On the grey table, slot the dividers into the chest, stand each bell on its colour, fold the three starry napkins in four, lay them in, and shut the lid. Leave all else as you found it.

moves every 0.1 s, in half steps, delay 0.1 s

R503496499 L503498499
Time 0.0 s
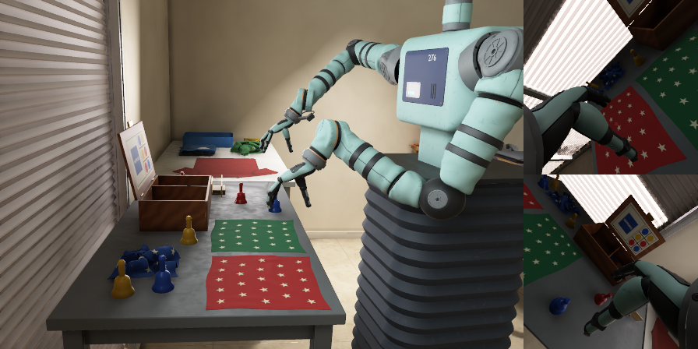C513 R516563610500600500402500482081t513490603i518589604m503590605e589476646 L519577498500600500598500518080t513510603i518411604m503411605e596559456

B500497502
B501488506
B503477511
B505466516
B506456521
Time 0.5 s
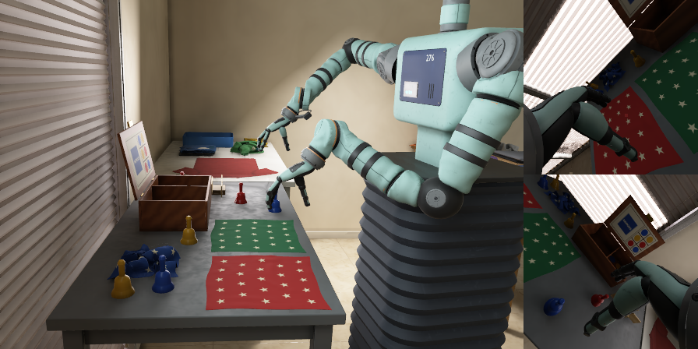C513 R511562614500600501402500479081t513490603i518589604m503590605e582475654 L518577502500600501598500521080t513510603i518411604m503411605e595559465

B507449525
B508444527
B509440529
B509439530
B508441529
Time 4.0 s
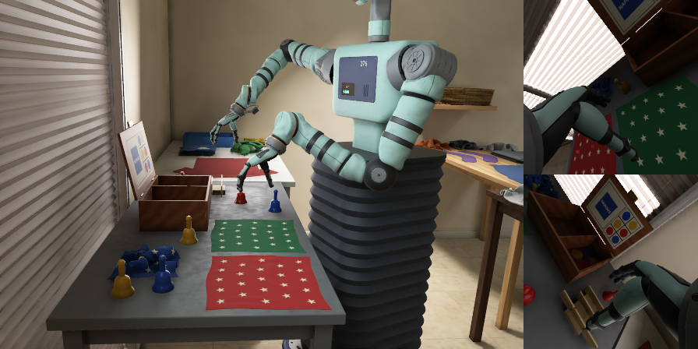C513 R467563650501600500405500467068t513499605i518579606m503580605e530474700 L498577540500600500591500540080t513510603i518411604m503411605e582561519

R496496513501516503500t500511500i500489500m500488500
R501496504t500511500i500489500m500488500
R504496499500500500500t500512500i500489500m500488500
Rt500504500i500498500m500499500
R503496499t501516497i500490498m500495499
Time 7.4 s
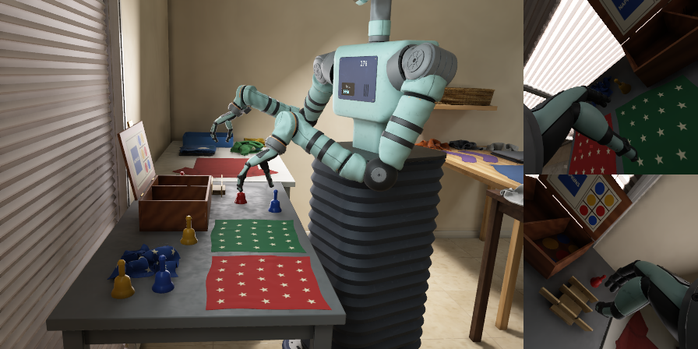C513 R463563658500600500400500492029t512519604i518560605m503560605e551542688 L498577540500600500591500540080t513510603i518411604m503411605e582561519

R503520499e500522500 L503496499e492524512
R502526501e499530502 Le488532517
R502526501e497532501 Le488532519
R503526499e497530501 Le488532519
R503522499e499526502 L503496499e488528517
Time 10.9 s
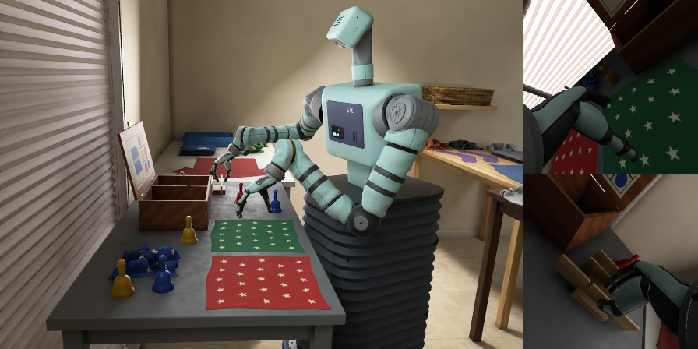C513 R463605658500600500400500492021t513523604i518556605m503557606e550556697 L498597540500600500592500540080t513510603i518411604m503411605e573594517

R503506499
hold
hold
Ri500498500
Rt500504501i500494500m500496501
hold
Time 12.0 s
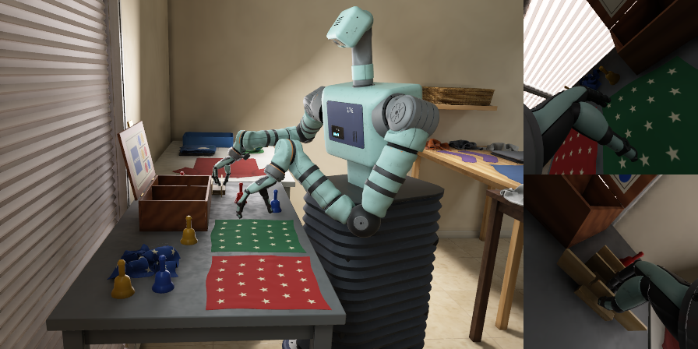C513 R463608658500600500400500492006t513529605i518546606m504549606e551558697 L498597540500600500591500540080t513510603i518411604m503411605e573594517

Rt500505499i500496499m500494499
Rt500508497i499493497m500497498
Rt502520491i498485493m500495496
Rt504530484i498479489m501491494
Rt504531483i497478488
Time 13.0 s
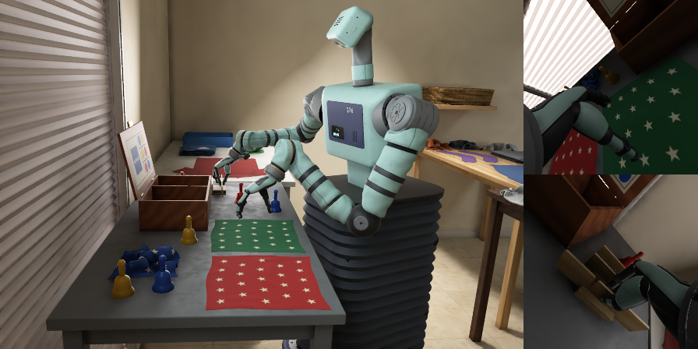C513 R463607658500600500400500492000t512533604i518543606m501544605e551558697 L498597540500600500591500540080t513510603i518411604m503411605e573594517

R501454498
R500432494501498498500
R497418491501492498500
R490414484500486500500
R486418477500484500500
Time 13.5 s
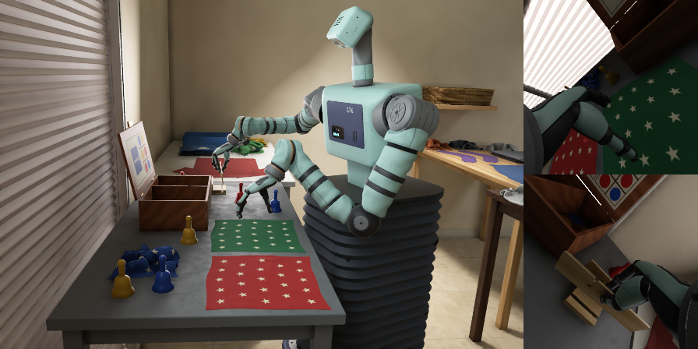C513 R461589656500600500401500486000t512533604i518543606m501544605e546546701 L498597540500600500591500540080t513510603i518411604m503411605e573594517

R480432464500482500500
R476450461500478500500
R482472469498474499500
R487490475498470499500
R485496474499468502500
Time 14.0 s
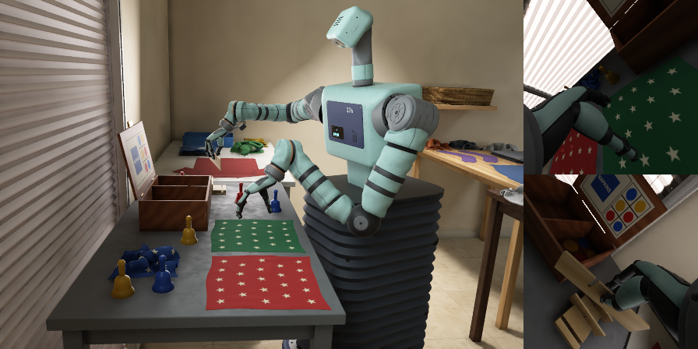C513 R456579648501600500407501464000t512533604i518543606m501544605e535538701 L498598540500600500591500540080t513510603i518411604m503411605e573594517

R482496469499466502500
R480496464500466500500
R478498462500468500500
R478498462498468499500
R478496462497468501500
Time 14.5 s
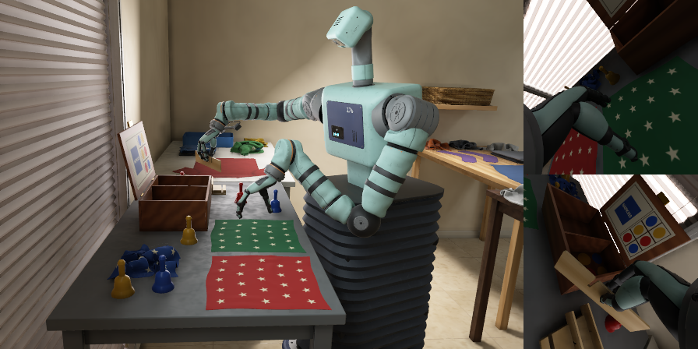C513 R450579639501600501421501439000t512533604i518543606m501544605e527536699 L498597540500600500591500540080t513510603i518411604m503411605e573594517

R480496462499468502500
R480498464500468500500
R478498464500470500500
R478496462500468500500i497477487m503490494
R478496462499466502500
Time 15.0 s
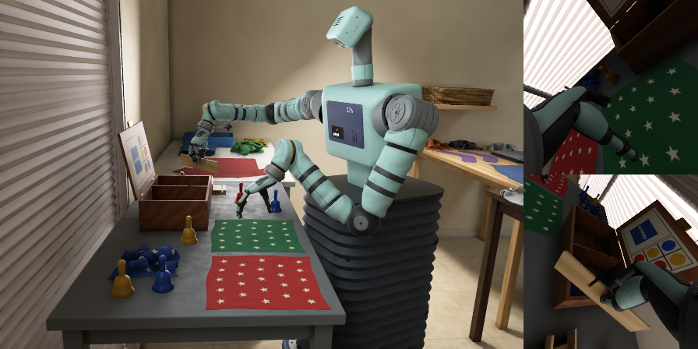C513 R443579628501600501446501416000t512533604i518542606m501544605e512539691 L498597540500600500591500540080t513510603i518411604m503411605e573594517

R478496462497468501500
R478496462500468500500
R478496462500468500500
R478496462499468502500
R480496464499468502500
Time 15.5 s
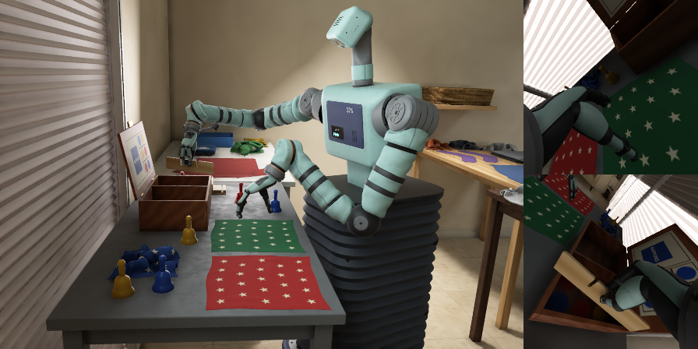C513 R436579619501600500473500404000t512532604i518542605m501543604e502544681 L498597540500600500591500540080t513510603i518411604m503411605e573594517

R484496470500468500500
R489500476500470500500
R488506477499474502500
R491510481499478502500
R497508489500484500500
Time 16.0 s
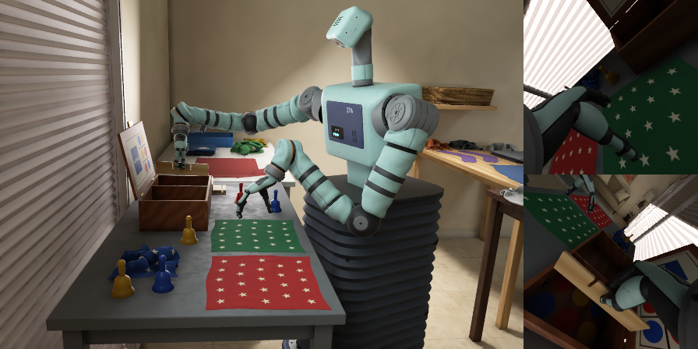C513 R431581611501600500503500400000t512532604i518542605m501543604e491547668 L498597540500600500591500540080t513510603i518411604m503411605e573594517

R501504496502490501500
R502500501
hold
hold
R504498499498502499500
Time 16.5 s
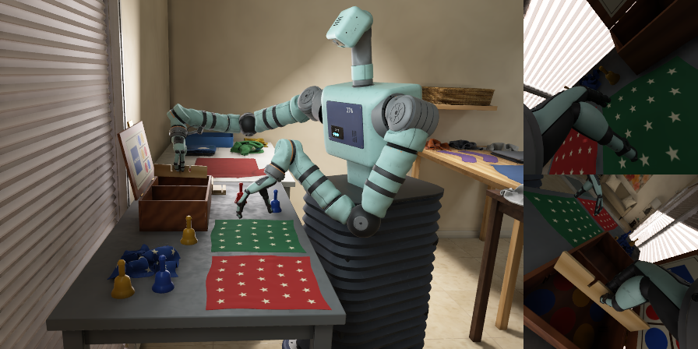C513 R431582611501600500508500400000t512532604i518542605m501543604e490547666 L498597540500600500591500540080t513510603i518411604m503411605e573594517

R504498499496502499500
R504498499495502496500
R504500499493502496500
R504502499493502496500
R504500499495502496500t504530483i497477486
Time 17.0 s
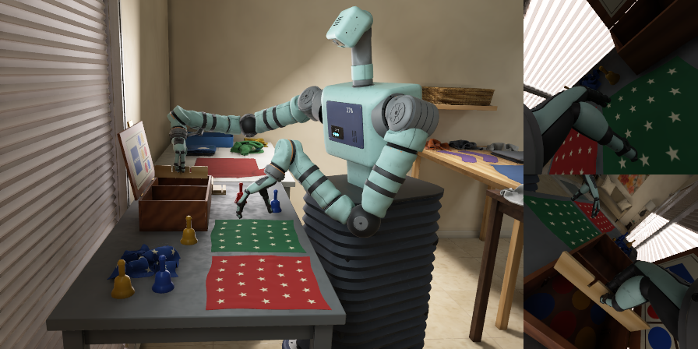C513 R431583611504600495505495400000t512532604i518542605m501543604e491549666 L498597540500600500591500540080t513510603i518411604m503411605e573594517

R504500499496500499500
R504498499498500499500
hold
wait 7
R503498499
hold
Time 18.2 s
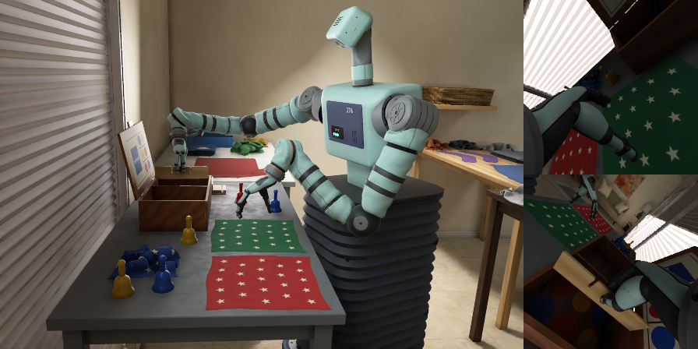C513 R432584610505600493505493400000t512532604i518542605m501543604e491549666 L498597540500600500591500540080t513510603i518411604m503411605e573594517

R505496497498502499500
R505496497497504501500
hold
R503498499499502502500
R503502499
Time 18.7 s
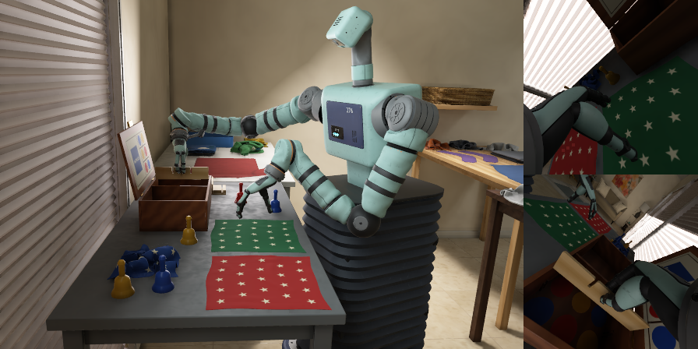C513 R432584610504600492503492400000t512532604i518542605m501543604e492550667 L498597540500600500591500540080t513510603i518411604m503411605e573594517

R503506499
R503508499
R503508499
R504506499
R504506499i498476486m503489494
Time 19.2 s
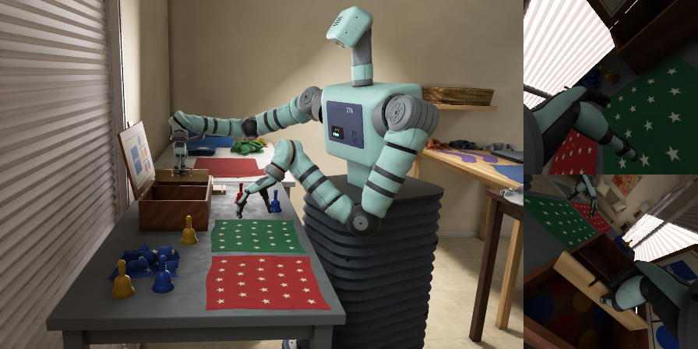C513 R432587610504600492503492400000t512532604i518542605m501543604e492551667 L498597540500600500591500540080t513510603i518411604m503411605e573594517

R503506499
R503508499m502490495
R503508499m500493496
R503506499
R503506499i499477486m501490494
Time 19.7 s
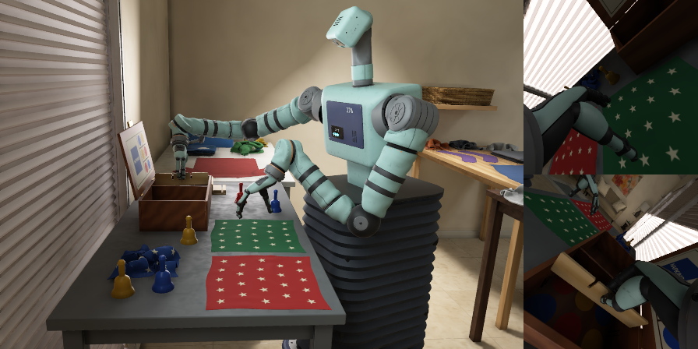C513 R432590610504600492503492400000t511533604i517542605m503545605e493553666 L498597540500600500591500540080t513510603i518411604m503411605e573594517

R503506499
R502506501
R504508501t507530484i499477487m503487493
R504508499
R503506499m502488494
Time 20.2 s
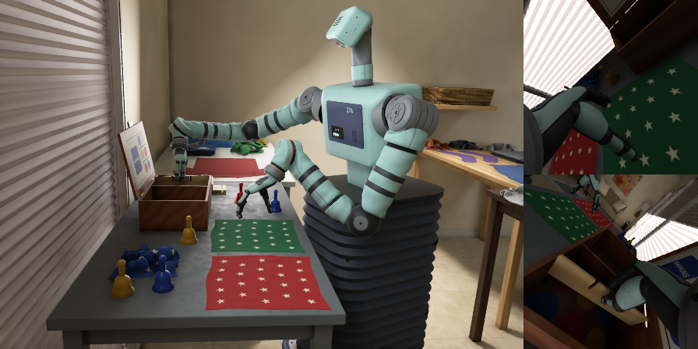C513 R432593610504600492503492400000t510533603i517542605m502545605e493554666 L498597540500600500592500540080t513510603i518411604m503411605e573594517

R503506499t507530483m499493497
R503506499
R503506499
R503506499t509529484m499490495
hold
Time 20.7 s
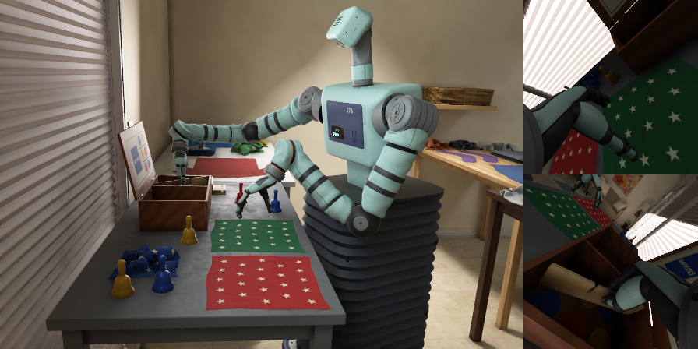C513 R432596610504600492503492400000t509533603i517541605m505546606e494556665 L498597540500600500591500540080t513510603i518411604m503411605e573594517

R503500499
hold
Rt510529483m499489494
hold
hold
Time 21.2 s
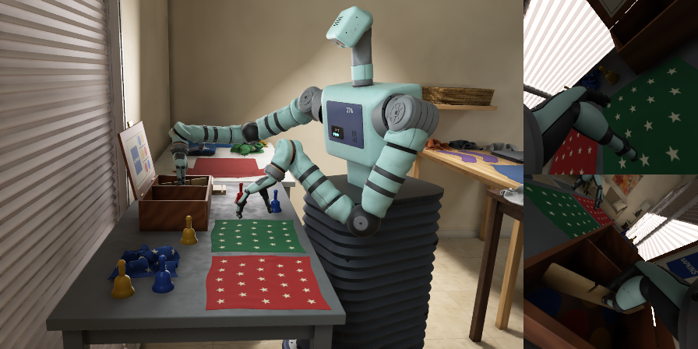C513 R432597610504600492503492400000t510533603i517541605m506546606e494556665 L498597540500600500591500540080t513510603i518411604m503411605e573594517

Rt511529483
hold
hold
hold
hold
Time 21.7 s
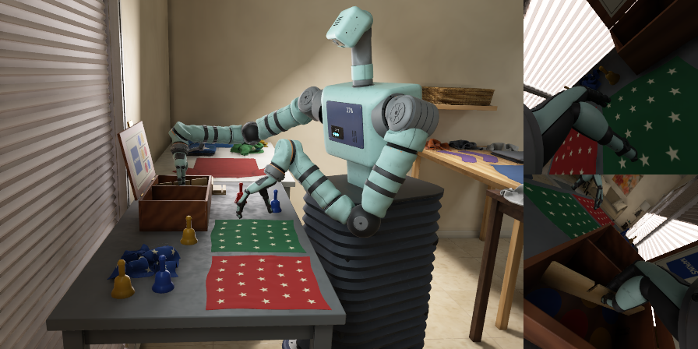C513 R432597610504600492503492400000t510533603i517541605m506546606e494556665 L498597540500600500592500540080t513510603i518411604m503411605e573594517

hold
hold
Rt512530483m498489494
hold
hold
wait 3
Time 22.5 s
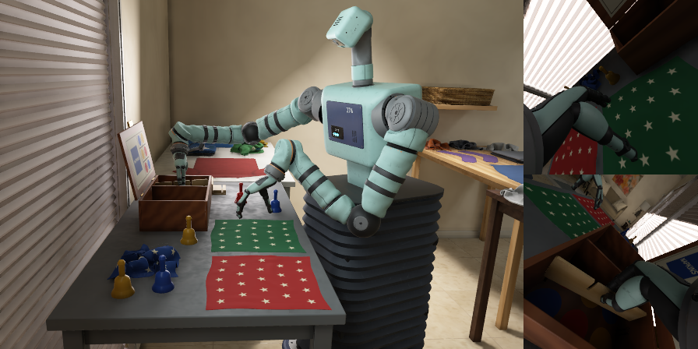C513 R432597610504600492503492400000t512533603i517542605m506545605e494556665 L498597540500600500591500540080t513510603i518411604m503411605e573594517

R504496501502502501500t511527485i499479488
R504494501502504501500t510523489i499482491m498492496
R503494499500506500500t510519492i499484493m498494497
R503494499500510500500t509517493i499486493m499495497
R503492499500510500500t507515494i499487494m500496498
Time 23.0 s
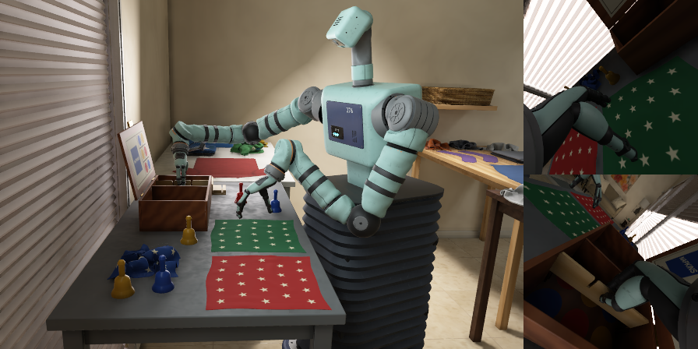C513 R432596610504600492499492400000t515532604i517543606m504544605e495556666 L498597540500600500591500540080t513510603i518411604m503411605e573594517

R503494499499510502500t503515495i499488495m500499500
R504494499499510502500t501515495m500501501
R506494500500508500500t500515495m500502501
R504494499500506500500t500515495i495491496m500499499
Rt501514495
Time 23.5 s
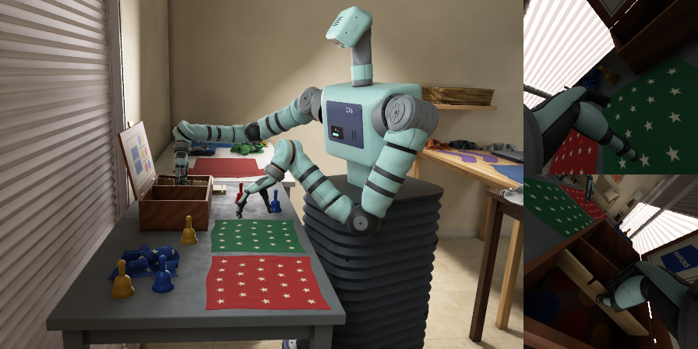C513 R432596610502600492490492401000t517529605i521540605m504543605e496556668 L498597540500600500591500540080t513510603i518411604m503411605e573594517

Rt501514495i497493497
Ri500492497m500499500
R503496499
Rt501512496
Rt500511496
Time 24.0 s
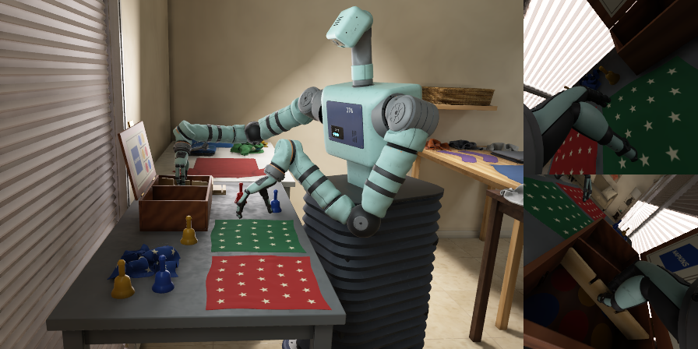C513 R432596610502600492489492401000t516531604i518543606m504543605e496556668 L498598540500600500591500540080t513510603i518411604m503411605e573594517

hold
hold
hold
hold
Rt499511496m500498499
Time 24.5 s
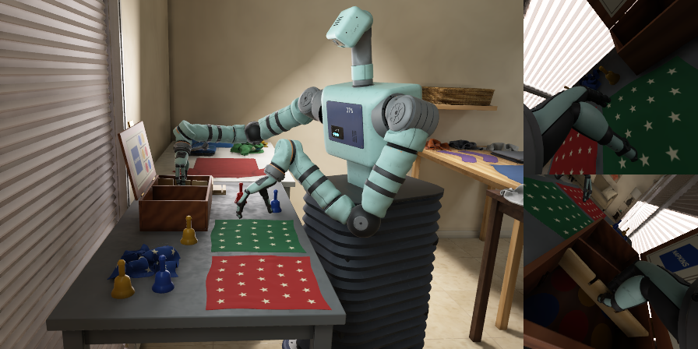C513 R432596610502600492489492401000t516531604i518543606m504543605e496556668 L498597540500600500592500540080t513510603i518411604m503411605e573594517

hold
hold
hold
hold
hold
Rt498511496
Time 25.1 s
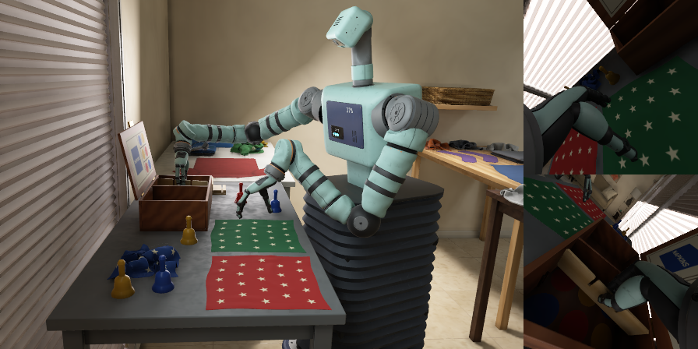C513 R432596610502600492489492401000t515531604i518543606m504543605e496556668 L498597540500600500592500540080t513510603i518411604m503411605e573594517

hold
hold
hold
hold
hold
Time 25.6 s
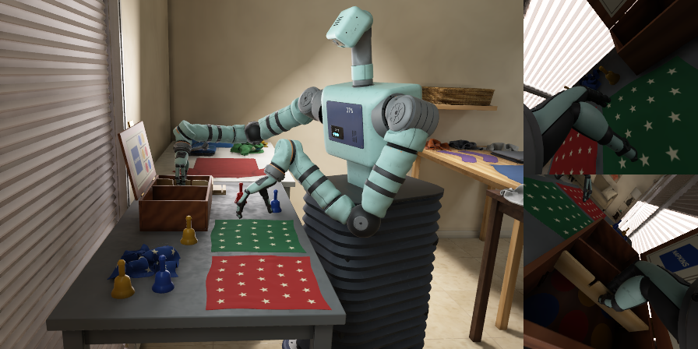C513 R432596610502600492489492401000t514531604i518542606m504544605e496556668 L498597540500600500592500540080t513510603i518411604m503411605e573594517

hold
R503496499500498500500
R503496499500496500500
R503498499500492500500
R503498499502490501500
R503498499502488501500
R503498499502488501500
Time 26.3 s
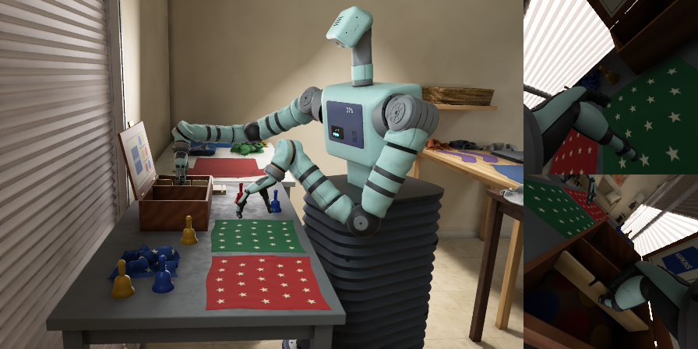C513 R432596610503600493496493400000t514531604i518542606m504544605e495556666 L498597540500600500591500540080t513510603i518411604m503411605e573594517

R501498498502490501500t498511496i499493497m500497498
R501498498502492501500
R503496499500494500500
R502496501500496500500
hold
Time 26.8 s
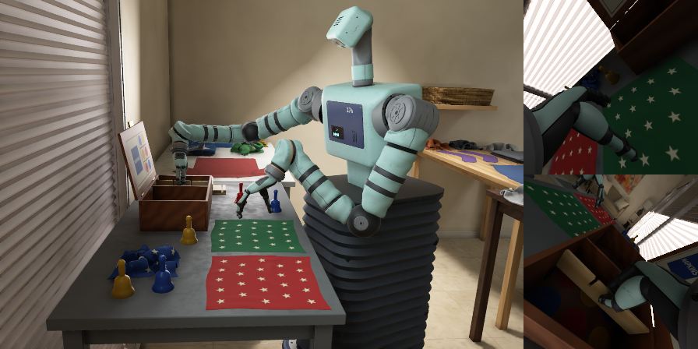C513 R432596610504600493504493400000t514531604i517543606m503543604e493555664 L498597540500600500592500540080t513510603i518411604m503411605e573594517

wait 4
Rt497511496
hold
hold
R500498500500496500500
R500498500500494500500
R501498498500494500500
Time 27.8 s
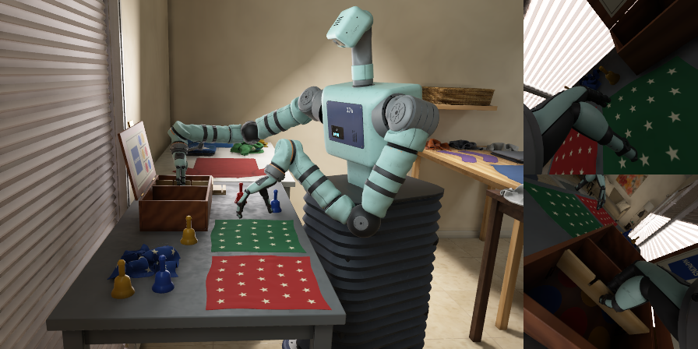C513 R432597610504600494507493400000t512531604i517543606m503543604e493555664 L498597540500600500592500540080t513510603i518411604m503411605e573594517

R501498498500494500500
R503498499502494501500
hold
R503496499499498502500
hold
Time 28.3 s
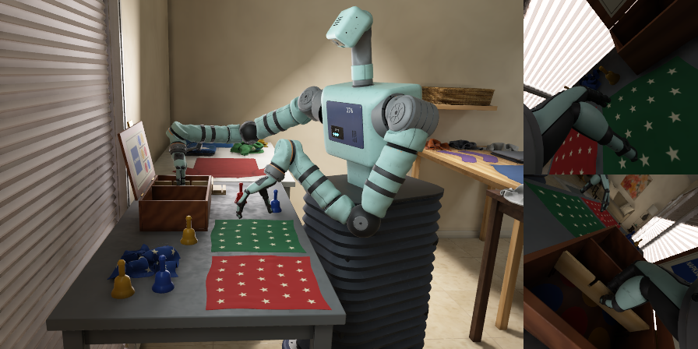C513 R431597610504600494511494401000t512531604i517543606m503544605e492555663 L498597540500600500591500540080t513510603i518411604m503411605e573594517

hold
hold
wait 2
R502496501500502500500m501496498
R504496501498504499500
R504496501498504499500
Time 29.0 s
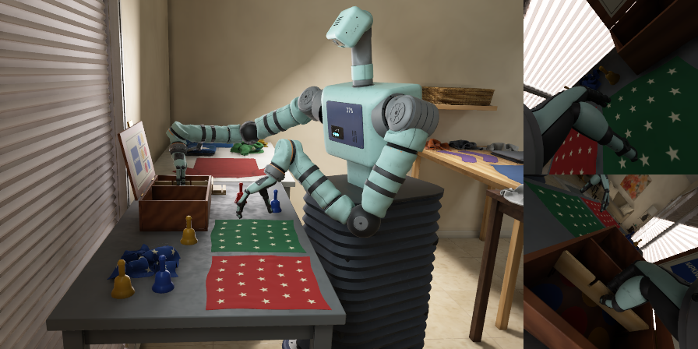C513 R431597610504600494510493401000t512531604i517543606m504544605e492555663 L498597540500600500591500540080t513510603i518411604m503411605e573594517

R504496501498504499500
R503496499498504499500
R503496499
R504496499499502502500
Rt500510497
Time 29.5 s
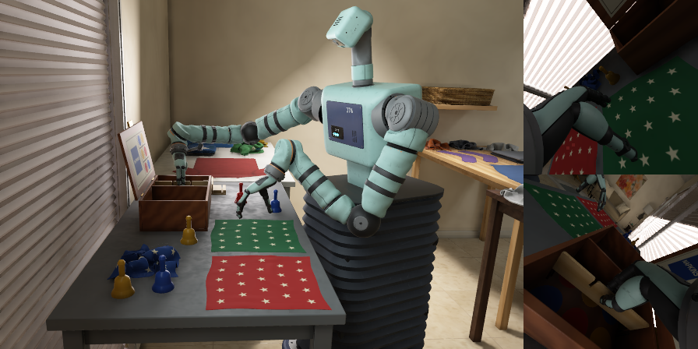C513 R432597610504600492506492401000t511531604i517543606m504544605e493556664 L498597540500600500592500540080t513510603i518411604m503411605e573594517

hold
hold
hold
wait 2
R503494499500502500500
hold
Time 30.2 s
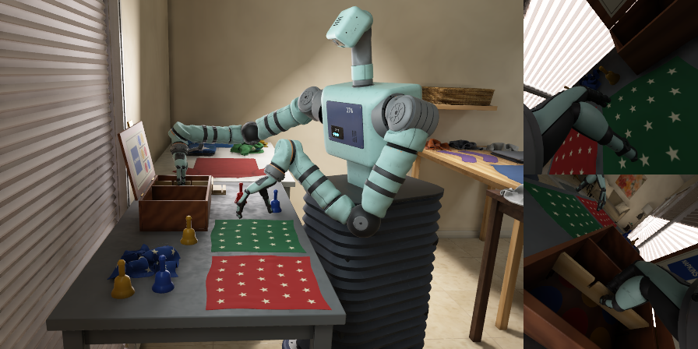C513 R432597610503600492506492401000t511531604i517543605m504544605e493556664 L498597540500600500591500540080t513510603i518411604m503411605e573594517

R503494499t501511496i500493497
hold
hold
hold
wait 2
R502496501503506499500
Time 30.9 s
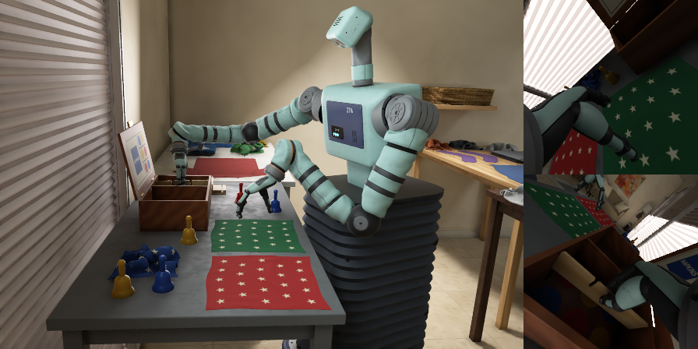C513 R432596610503600492505492401000t512531604i518543605m504544605e493556664 L498597540500600500591500540080t513510603i518411604m503411605e573594517

R503494499503510499500
R503494499503508499500
Rt501510497i499494498m500495497
R503500499
R503504499
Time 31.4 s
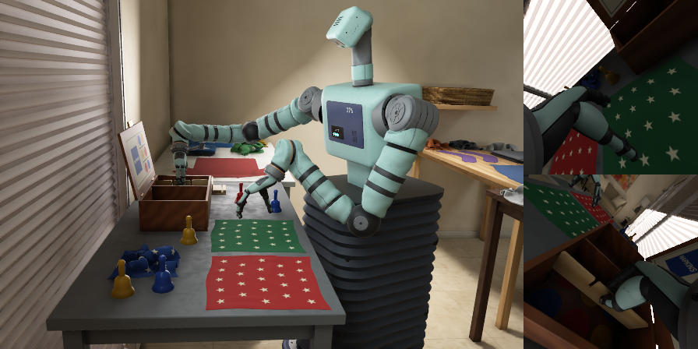C513 R432596610504600493500493400000t512531604i518543605m504544604e494555665 L498597540500600500592500540080t513510603i518411604m503411605e573594517

hold
hold
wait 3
R503496499499498502500
R503496499499496502500
R504496499500496500500
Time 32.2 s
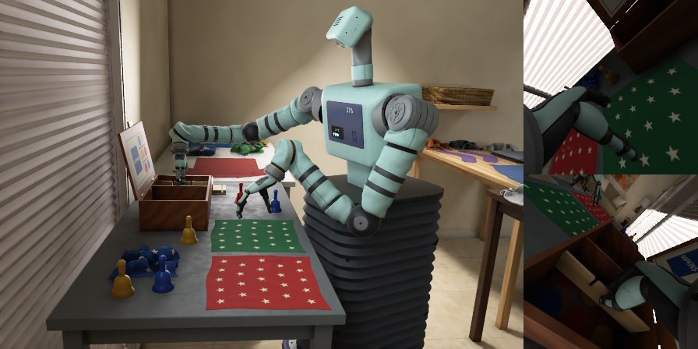C513 R432597610504600493501493400000t512531604i517543606m504544604e494556665 L498597540500600500591500540080t513510603i518411604m503411605e573594517

R504496499500496500500
R503498499500496500500
R503498499500496500500t501511496i500493497
R503498499500496500500
R502498501500496500500
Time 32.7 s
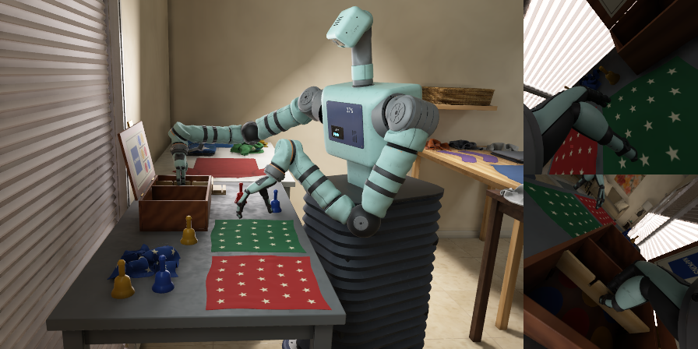C513 R432597610504600493504493400000t513531604i517543606m504543604e493556664 L498597540500600500592500540080t513510603i518411604m503411605e573594517

hold
R503498499502498501500
R503498499502496501500
R503498499500496500500
hold
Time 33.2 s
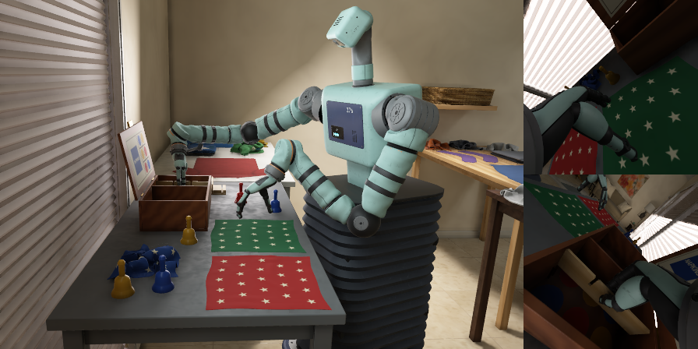C513 R432597610504600494508493401000t513531604i518543606m504543604e492555663 L498597540500600500591500540080t513510603i518411604m503411605e573594517

R503500499500498500500
R503500499500496500500
hold
R503500499500498500500
hold
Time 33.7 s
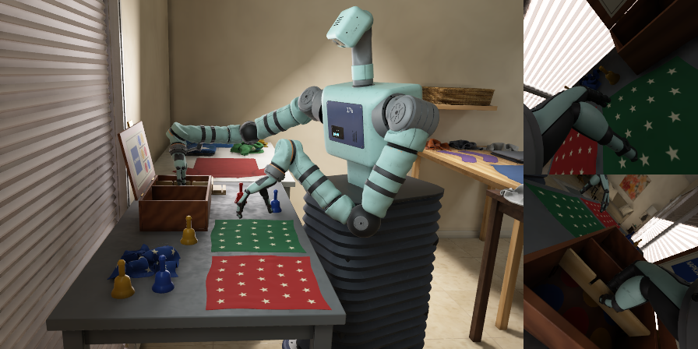C513 R432597610505600494510493401000t513532604i518544606m504543604e492555662 L498597540500600500592500540080t513510603i518411604m503411605e573594517

R502498501500498500500
hold
R503500499
hold
hold
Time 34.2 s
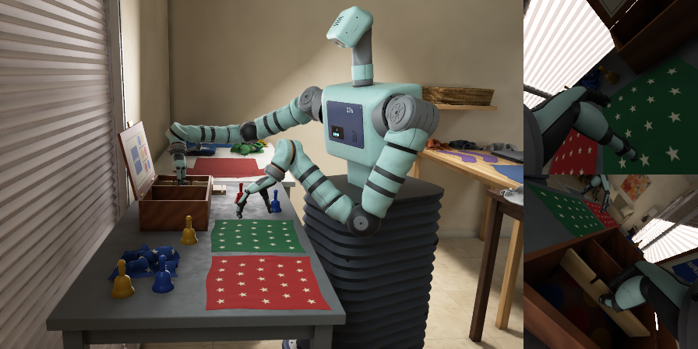C513 R432597610505600494511493401000t513532604i518544606m504543604e492555662 L498597540500600500591500540080t513510603i518411604m503411605e573594517

hold
R504498501500498500500
R503498503
hold
hold
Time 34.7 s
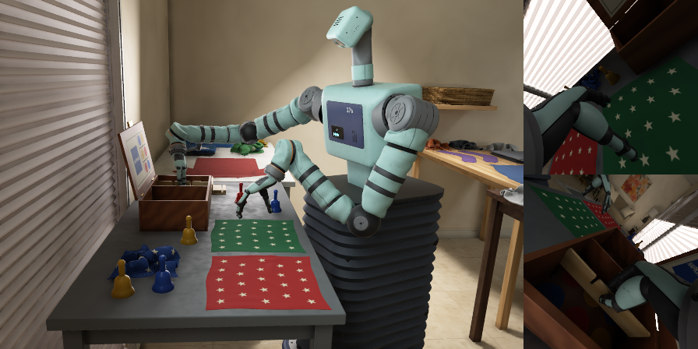C513 R432597611505600494512493401000t513532604i518544606m504543604e492555662 L498598540500600500591500540080t513510603i518411604m503411605e573594517

R502498501499498502500
hold
Rm500497499
R502498501
hold
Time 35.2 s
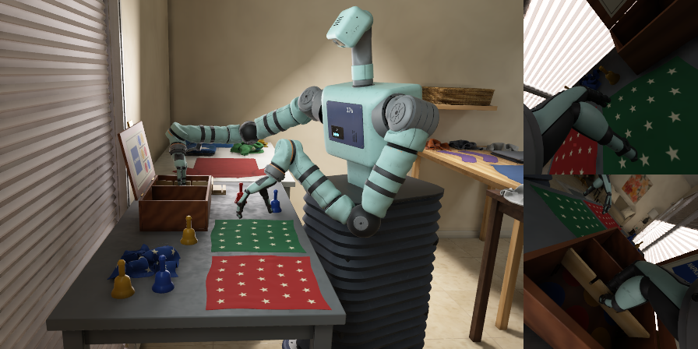C513 R432597611505600493513493401000t513532604i518544606m504543604e492555662 L498597540500600500592500540080t513510603i518411604m503411605e573594517

hold
R503498499502502501500
R503498499502504501500
R503498499501506498500
R503498497501506498500
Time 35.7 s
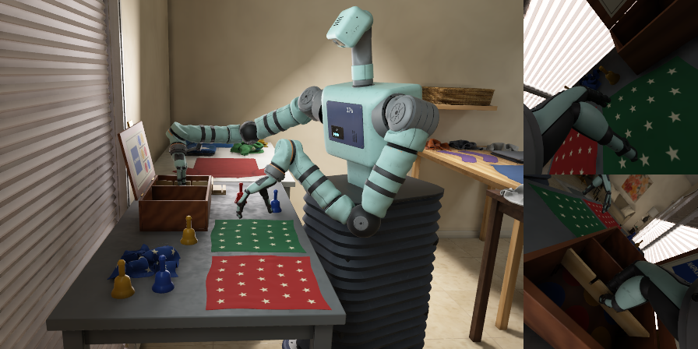C513 R432597611505600494511493401000t513532604i518544606m504543604e492555663 L498597540500600500592500540080t513510603i518411604m503411605e573594517

R501496496500506500500
R501496496500508500500
R503496499500506500500
hold
R503496499500502500500
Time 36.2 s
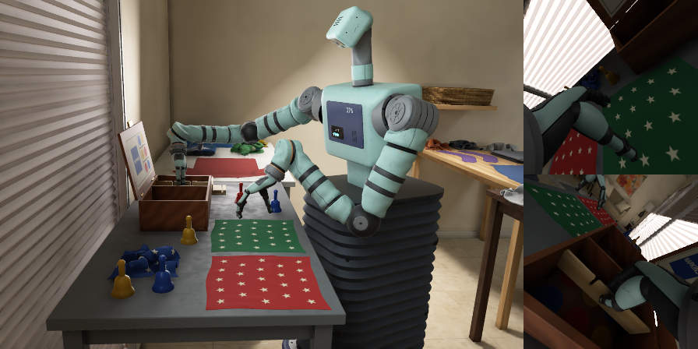C513 R432597610505600494506493400000t513532604i518544606m504544604e492555663 L498597540500600500592500540080t513510603i518411604m503411605e573594517

hold
hold
Rt500507498
Rt500510497i499494498
hold
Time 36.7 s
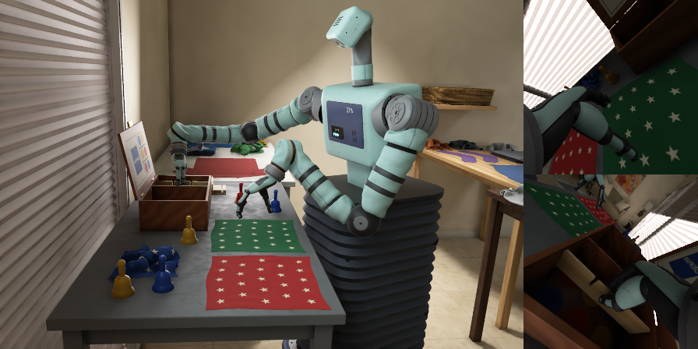C513 R432597610505600494505493400000t513531604i518543606m504544604e493555664 L498597540500600500591500540080t513510603i518411604m503411605e573594517

hold
hold
hold
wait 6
R503494499
hold
